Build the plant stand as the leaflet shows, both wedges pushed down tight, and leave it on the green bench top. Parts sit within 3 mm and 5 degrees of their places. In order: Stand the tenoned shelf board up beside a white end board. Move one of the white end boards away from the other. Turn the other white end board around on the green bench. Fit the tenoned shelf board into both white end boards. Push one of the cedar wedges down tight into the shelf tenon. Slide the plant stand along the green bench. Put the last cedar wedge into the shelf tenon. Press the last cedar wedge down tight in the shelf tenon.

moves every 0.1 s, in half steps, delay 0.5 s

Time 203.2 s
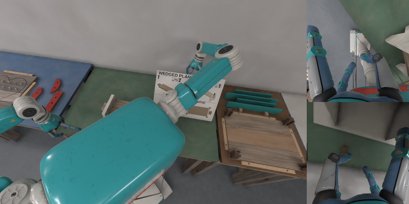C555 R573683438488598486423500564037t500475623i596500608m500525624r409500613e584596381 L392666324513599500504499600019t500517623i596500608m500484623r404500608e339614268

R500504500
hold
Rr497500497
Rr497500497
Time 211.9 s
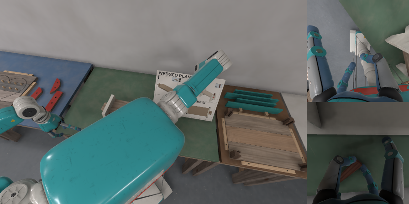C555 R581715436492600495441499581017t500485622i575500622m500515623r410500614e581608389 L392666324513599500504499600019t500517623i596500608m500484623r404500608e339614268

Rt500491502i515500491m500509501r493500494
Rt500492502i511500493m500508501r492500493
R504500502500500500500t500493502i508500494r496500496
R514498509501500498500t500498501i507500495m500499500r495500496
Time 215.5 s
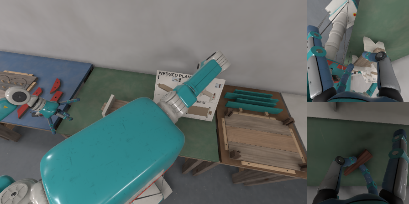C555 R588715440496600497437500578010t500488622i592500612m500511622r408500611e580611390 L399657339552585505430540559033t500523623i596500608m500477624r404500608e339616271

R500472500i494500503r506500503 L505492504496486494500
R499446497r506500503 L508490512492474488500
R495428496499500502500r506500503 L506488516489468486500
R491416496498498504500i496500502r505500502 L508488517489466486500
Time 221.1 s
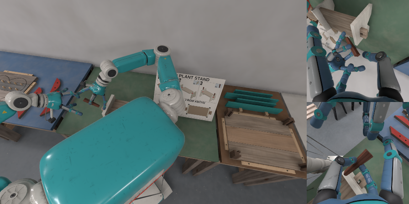C555 R420657362445574461498545589010t500488622i576500622m500511622r425500622e515620414 L406646356560564547449576460033t500523623i596500608m500477624r404500608e339609267

R501496498 B500500498
B500500491
B499500479
B498500467
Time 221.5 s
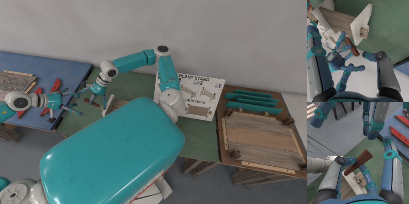C555 R421657362445574461498545589010t500488622i576500622m500511622r425500622e515620414 L406646356560564547449576460033t500523623i596500608m500477624r404500608e339609267

R505496498500502500500 B498499458
B498497450
L501498503 B497496441
B497495433
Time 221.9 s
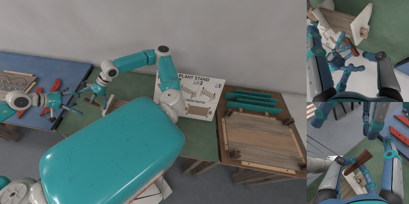C555 R422657363445574463501545589010t500488622i576500622m500511622r425500622e518620413 L408646357561564546449576461033t500523623i596500608m500477624r404500608e338609270

R502498499 B497492427
B496490424
B496488420
L502498500 B496485417
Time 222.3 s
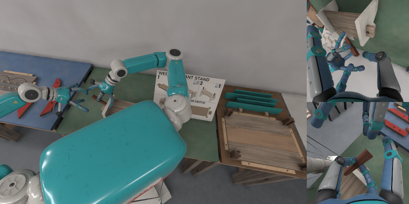C555 R431656367440574470512545588010t500488622i576500622m500511622r425500622e530620407 L416646363566564538444576468033t500523623i596500608m500477624r404500608e337609282

B495482420
R502498500 B494480423
B495477424
B495474431
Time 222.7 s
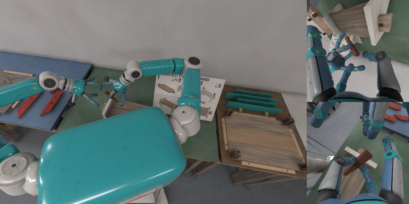C555 R451657373435574485533545583010t500488622i576500622m500511622r425500621e558620387 L435646373573564521438576482033t500523623i596500608m500477624r404500608e339609317

B495471442
B495469448
B495466458
B494464468
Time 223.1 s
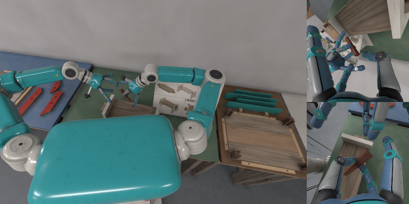C555 R468657375433574499549545575010t500488622i576500622m500511622r425500622e573620370 L453646378576564506436576495033t500523623i596500608m500477624r404500608e346609339

L497498499 B494463474
R497496497 B495462477
hold
hold
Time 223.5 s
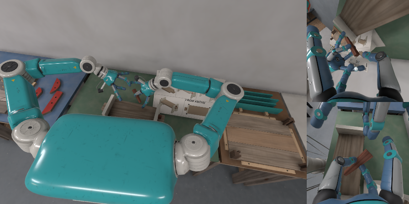C555 R483657375434574511561545565010t500488622i576500622m500511622r425500622e586620349 L468646381576565492436576507033t500523623i596500608m500477624r404500608e357609363

R497498499
Rt500524483i499500500m500468475
hold
hold
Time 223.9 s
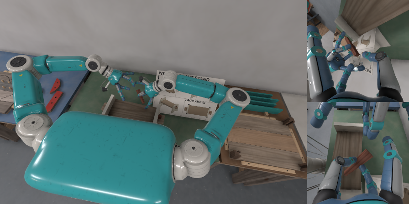C555 R487657374435574515565545561010t500488622i576500622m500511622r425500622e590620340 L473646381575564488436576510033t500523623i596500608m500477624r404500608e362609370

hold
L517504495 B500500500
L535510491
L541512489502502499500
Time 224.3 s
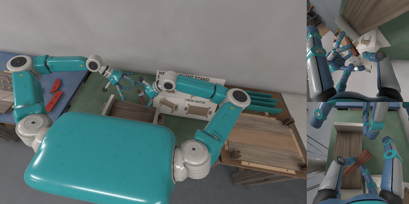C555 R487657373435574515565545561010t500488622i575500622m500511622r425500622e590620339 L473646380575564488436576510033t500523623i596500608m500477624r404500608e362609370

L531512496502500499500
L524514494
L519514494
R499498498 L513508495
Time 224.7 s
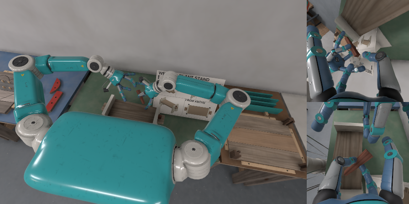C555 R487657373435574515565545561010t500488622i575500622m500511623r425500622e590620339 L476647380575564487436577510033t500523623i596500608m500477624r404500608e364609371

hold
hold
Lt500496500m500505500
Lt500495500m500506500
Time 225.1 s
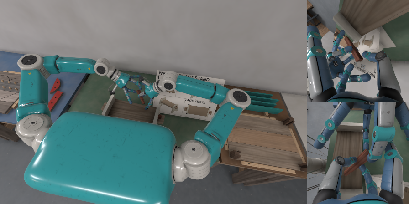C555 R487657373435574515565545561010t500488622i575500622m500511623r425500622e590620339 L483651379576564488437577511033t500523623i596500608m500477624r404500608e371610375

hold
Lt500495500m500506499
Lt500495500m500506499
Lt500495500m500506500
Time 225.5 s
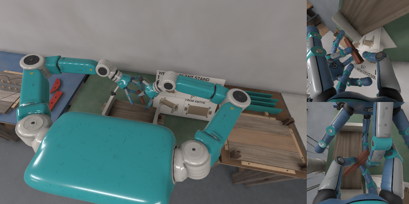C555 R487657373435574515565545561010t500488622i575500622m500511623r425500622e590620339 L484651378576564488437577511032t500523623i596500608m500477624r404500608e372610375

Lt500495500m500505500
Lt500500499m500505500
Lt500501500m500505500
Lm500505500
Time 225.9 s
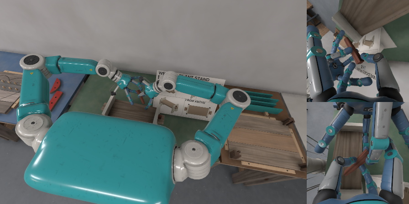C555 R487657373435574515565545561010t500488622i575500622m500511623r425500622e590620339 L484651378576564488437577511020t500517623i596500608m500483623r404500608e372610375

L502498499m500505500
Lm500506500
Lt500494497i499500501m500508495r501500501
Lt500484491i496500503m500521485r504500504
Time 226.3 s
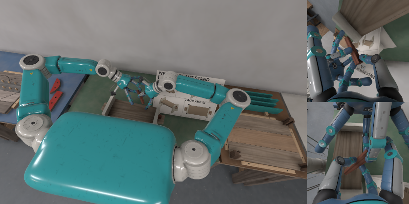C555 R487657373435574515565545561010t500488622i575500622m500511623r425500622e590620339 L483651378576564488437577511011t500515623i596500608m500490623r404500608e371610375

Lt500476484i495500504m500530473r505500504
R501496497 Lt500475483i495500504m500531471r505500504
Rt500518488m500474482 Li495500504r505500504
Rt500507497m500490496 Lt500476484i495500504r505500504
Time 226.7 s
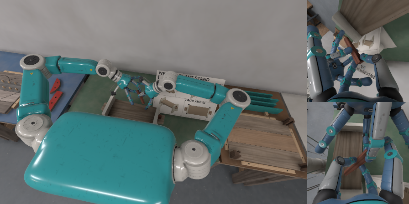C555 R487657373435574515565545561010t500488622i575500622m500511623r425500622e590620339 L484651379576564488437577511008t500516624i596500608m500494624r404500608e372610375

Rt500499500m500501500 L499496498i494500504r506500504
Rt500498500m500502500 Li494500504r506500504
Rt500497499m500503499 Li494500504r505500503
Rt500496499m500503499 Li494500503r506500503
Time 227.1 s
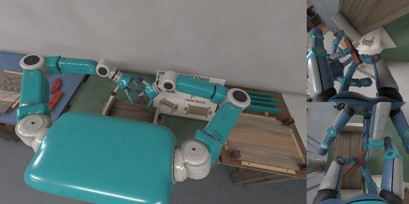C555 R487657373435574515565545561010t500488622i575500622m500511623r425500621e590620339 L484652379576564488437577511005t500513622i591500612m500495623r409500613e372610375

Rt500491500i510500495m500510500r490500495
Rt500493501i512500494r487500493 Li496500502r505500503
Ri514500492r484500491 Li495500502r505500502
Ri512500492m500503500
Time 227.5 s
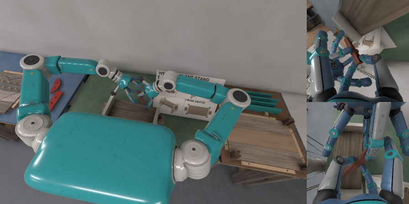C555 R487657373435574515565545561016t500485623i575500622m500514623r425500622e590620339 L484651379576564488437577511005t500513622i584500618m500495623r416500618e372610375

R501496497t500499500i510500493r492500494
R513482495r495500496
R523470493i503500497
R519476494i503500498
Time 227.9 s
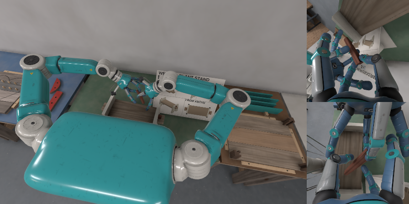C555 R487657373435574515565545561031t500478623i584500618m500522623r416500617e590620339 L484651379576564488437577511005t500513622i579500620m500495623r421500620e372610375

Ri503500497
hold
Ri501500499 L499498498
R503494497
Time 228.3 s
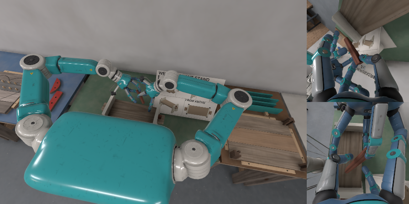C555 R489654373435574515565545561033t500476623i594500611m500523623r405500610e591620338 L484651379576564488437577511005t500513622i576500621m500495623r425500621e372610375

R518474492
R537454489 L497494499502502499500
R541450489 L485484500506508498500
R536460487 L468472501511516495500
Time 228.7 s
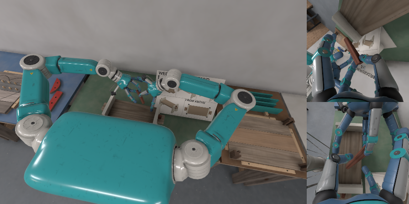C555 R491653373435574515565545561034t500476623i596500608m500523623r404500609e592618337 L484651379576564488437577511005t500513622i576500621m500495623r424500621e372610375

R528476479494506500500t500504499i499500501m500493498 L452466501516522491500
R525492468484514503500t500502500i501500500m500498500 L446464501519526490500
R530496457479522507500t500506498i499500501m500492497r501500501 L444468502520528491500
R537498448477524507500t500499501i500500499m500502501r500500499 L442474503520530491500
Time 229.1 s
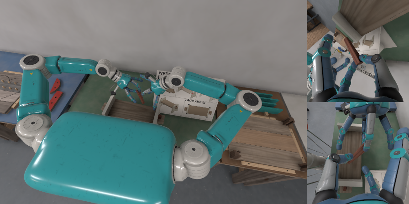C555 R497646371435574515565545561034t500476623i596500608m500523623r404500609e597614332 L483650379576564487438577514005t500513622i576500621m500495623r424500621e370611374

R539500442474524506500t500499501m500502501 L442484503521530489500
R537498443474526506500i502500498 L442490503521530489500
R536498446474526506500r497500497 L444496502521530489500
R538498445474526506500r497500497 L444498502520530491500
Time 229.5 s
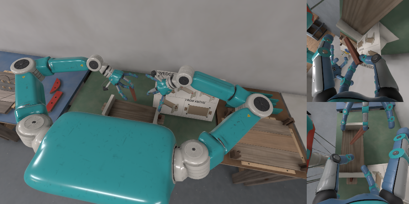C555 R503643365434574514569552550027t500479622i596500608m500520622r404500609e603612324 L471643379577561482447577535005t500513622i576500621m500495623r424500621e360613370

R538498445473526507500 L442498503520528491500
R535498448474524506500 L447496503519526490500
R525498461482516503500e513500444 L460498502514520492500
R516498476488508503500e511534474 L477500501509514496500
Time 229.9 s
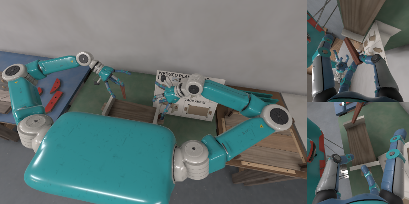C555 R511643355433573514573562528029t500478623i594500611m500521623r407500611e608610313 L460641380577559475461574554005t500513622i576500621m500495623r424500621e354617366

R507502480491502499500e509582507 L484500503507510497500
R505500481493502499500e502628525 L485500500506508498500e497504497
R510496487494506502500e489656531 L484498498506508498500
R511494491496508502500e468662544 L485498500507508497500
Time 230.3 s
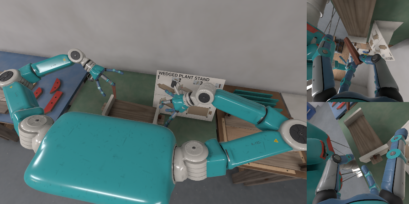C555 R518643344432572513573568502029t500478623i595500610m500521623r407500611e613605296 L449641381575558468479567571005t500513622i576500621m500495623r424500621e348620361

R511496495496508502500e453642548 L485500500506508498500
Re466582532
R500498500
hold
